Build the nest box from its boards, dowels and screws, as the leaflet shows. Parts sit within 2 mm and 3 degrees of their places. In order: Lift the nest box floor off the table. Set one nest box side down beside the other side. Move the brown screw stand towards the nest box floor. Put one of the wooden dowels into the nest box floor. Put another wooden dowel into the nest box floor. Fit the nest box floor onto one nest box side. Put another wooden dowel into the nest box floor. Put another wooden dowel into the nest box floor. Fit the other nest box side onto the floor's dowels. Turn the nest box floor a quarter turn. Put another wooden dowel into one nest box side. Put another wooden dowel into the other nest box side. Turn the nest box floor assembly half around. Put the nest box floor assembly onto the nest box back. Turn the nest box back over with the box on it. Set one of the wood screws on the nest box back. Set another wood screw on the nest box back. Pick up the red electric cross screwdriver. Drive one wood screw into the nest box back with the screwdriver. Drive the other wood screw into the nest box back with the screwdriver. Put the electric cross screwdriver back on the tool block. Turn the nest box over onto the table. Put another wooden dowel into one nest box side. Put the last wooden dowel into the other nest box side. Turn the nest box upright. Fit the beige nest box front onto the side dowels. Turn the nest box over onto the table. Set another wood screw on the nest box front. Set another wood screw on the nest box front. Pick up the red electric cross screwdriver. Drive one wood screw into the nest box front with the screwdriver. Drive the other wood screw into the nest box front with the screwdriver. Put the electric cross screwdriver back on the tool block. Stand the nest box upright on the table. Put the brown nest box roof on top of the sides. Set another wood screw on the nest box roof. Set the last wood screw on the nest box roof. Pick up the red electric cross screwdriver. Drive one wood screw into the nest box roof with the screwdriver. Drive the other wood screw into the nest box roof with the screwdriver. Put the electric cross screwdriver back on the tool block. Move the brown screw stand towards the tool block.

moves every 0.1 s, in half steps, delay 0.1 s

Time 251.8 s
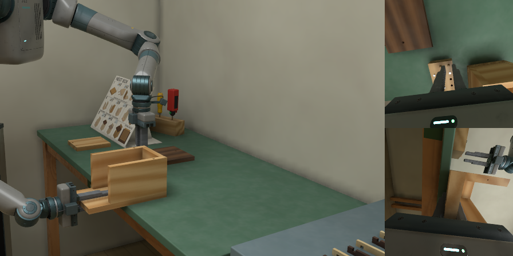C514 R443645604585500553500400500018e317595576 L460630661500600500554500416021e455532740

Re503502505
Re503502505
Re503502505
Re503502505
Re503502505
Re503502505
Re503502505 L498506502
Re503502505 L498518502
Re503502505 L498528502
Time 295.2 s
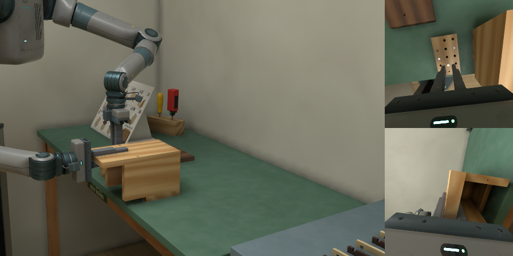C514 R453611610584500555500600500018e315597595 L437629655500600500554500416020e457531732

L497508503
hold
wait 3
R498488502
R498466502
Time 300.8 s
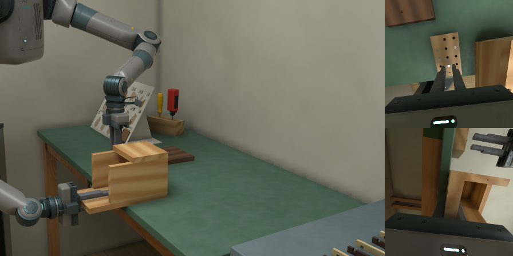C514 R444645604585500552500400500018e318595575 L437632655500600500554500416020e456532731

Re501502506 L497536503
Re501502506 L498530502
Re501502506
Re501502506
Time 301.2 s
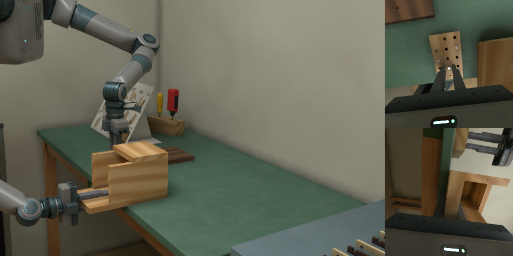C514 R444645604585500552500400500018e318595575 L437636655500600500554500416020e455535731

Re501502506
Re501502506
Re501502506 L496498501500500500480
Re501502506
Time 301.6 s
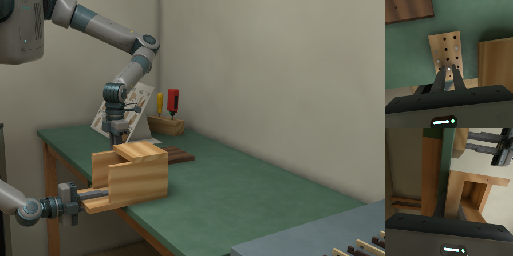C514 R444645604585500552500400500018e318595575 L437637655500600500554500416007e455536731

Re501502506
Re501502506
Re501502506
Re501502506
Re501502506
Re501502506
Re501502506
Re501502506
Re501502506
Re501502506
Re501502506 L498494502
Re501502506 L498472500
Re501502506 L498446500
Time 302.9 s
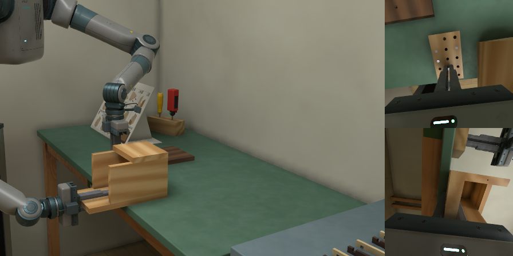C514 R444645604585500552500400500018e318595575 L437637655500600500554500416006e455535731

Re501502506 L500426500
Re501502506 L500412498
Re501502506 L504392491
Re501502506 L509372477
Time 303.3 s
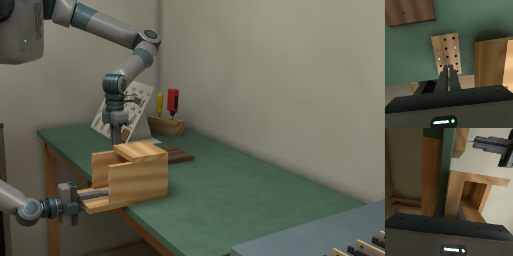C514 R444645604585500552500400500018e318595575 L437625655501600500554499416006e458527732

Re501502506 L518360459
Re501502506 L526356441
Re501502506 L536360422
Re501502506 L543368407
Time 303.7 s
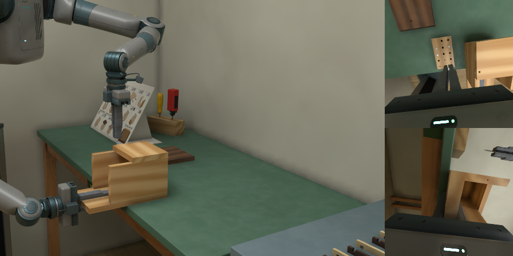C514 R444645604585500552500400500018e318595575 L440603648501600500554500416006e462512726

Re501502506 L550382393
Re501502506 L554394382
Re501502506 L560412372
Re501502506 L562430365
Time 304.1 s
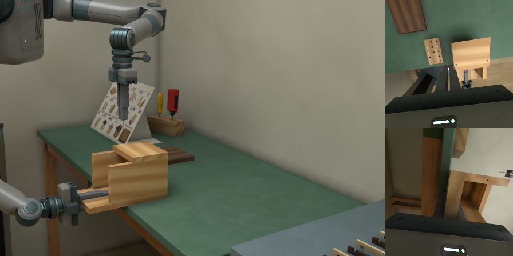C514 R444645604585500552500400500018e318595575 L449585630500600500554500416006e464501710

Re501502506 L565458361
Re501502506 L566490363
Re501502506 L558538381
Re501502506 L545580406
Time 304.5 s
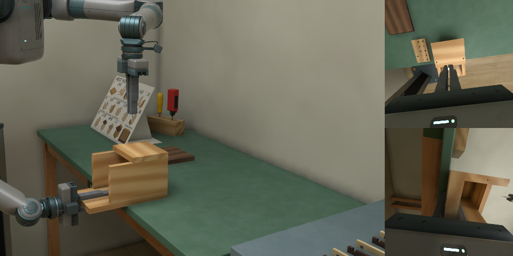C514 R444645604585500552500400500018e318595575 L460579608499600501554501416006e460500689

Re501502506 L528598441
Re501502506 L516592470
Re501502506 L508564490
Re501502506 L502534500500502498500
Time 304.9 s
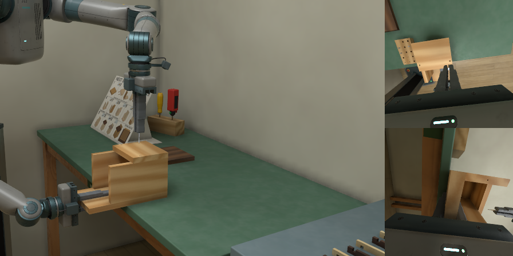C514 R444645604585500552500400500018e318595575 L465593597500600500554501416006e456509680

Re501502506
Re503502505
Re503502505
Re503502505 L497498503
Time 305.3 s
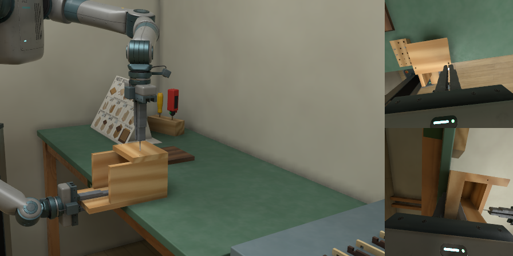C514 R444645604585500552500400500018e318595576 L465596597500600500554500416006e456510680

Re503502505
Re503502505
Re503502505
Re503502505 L497496505
Re503502505
Re503502505
Re503502505 L497498503
Re503502505
Re503502505
Re503502505
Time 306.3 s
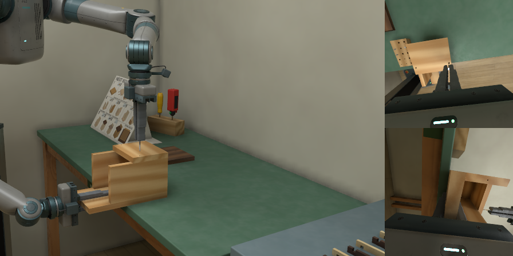C514 R444645604585500552500400500018e318595575 L465596597500600500554500416006e456510680

Re503502505
Re503502505 L498504502
Re503502505 L501518504498500500500
Re503502505 L501528504
Re501502506 L501534504
Re501502506 L498532502
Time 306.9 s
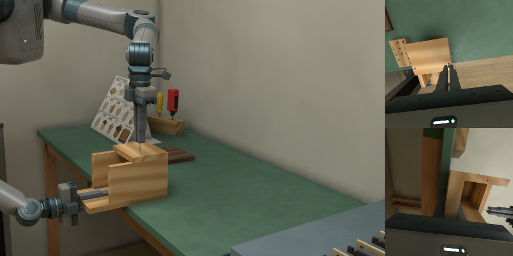C514 R444645604585500552500400500018e318595575 L465599598500600500554500416006e455513680

Re501502506 L498530500
Re501502506 L496526501
Re503502505
Re501502506
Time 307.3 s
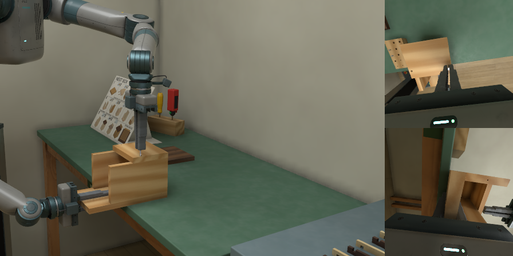C514 R444645604585500552500400500018e318595576 L465604597500600500554500416006e454516680

Re501502506
Re501502506
Re501502506
Re501502506
Re501502506
Re501502506 L498500502500500500514
Re501502506
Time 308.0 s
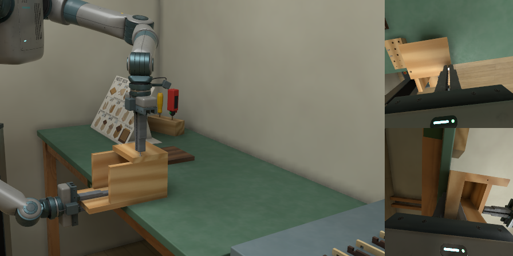C514 R443645604585500552500400500018e318595576 L465604597500600500554500416015e454516680

Re501502506
Re501502506
Re503502505 L497492505
Re503502505 L496470509
Re503502505 L492448520
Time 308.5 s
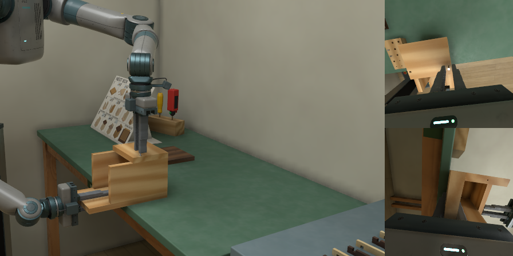C514 R444645604585500552500400500018e318595575 L465604598500600500554500416020e455515680

Re503502505 L479446554
Re503502505 L463460592
Re503502505 L450486626
Re501502506 L442510646
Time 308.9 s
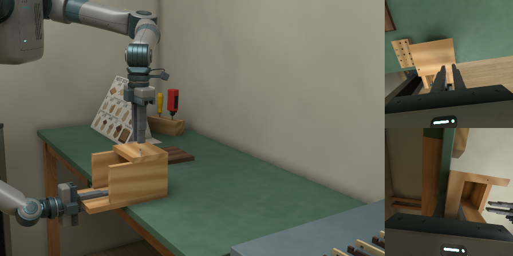C514 R444645604585500552500400500018e318595576 L462597606500600500554499416020e460510692

Re501502506 L440530653
Re503502505 L438544653
Re503502505 L439554651
Re503502505 L439562649
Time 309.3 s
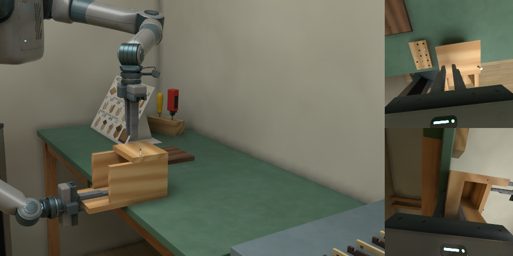C514 R443645604586500552500400500018e317595576 L453602630501600499554499416020e462513714

Re503502505 L440568646
Re503502505 L443576642
Re503502505 L447586629
Re503502505 L455594610
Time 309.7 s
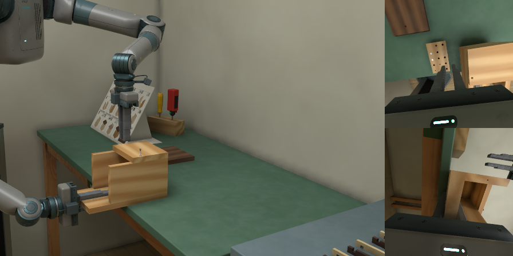C514 R443645604586500552500400500018e318595575 L445612650500600499554499416020e461518730

Re503502505 L466592579502498500500
Re503502505 L478582548
Re503502505 L488556521
Re503502505 L496530509500500500500
